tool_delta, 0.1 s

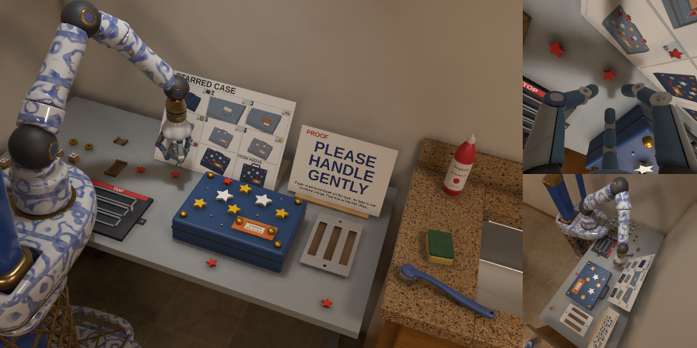R -167 1127 1436, 0 100 -1, 99 0 -17, 40, tips 0 -28 147, 24 14 147, -24 14 147. Base. Camera 1215, 6 63 77, 100 -9 0

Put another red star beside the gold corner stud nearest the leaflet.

R510491534501501511499t500500500i500500500m500500500 B500500500
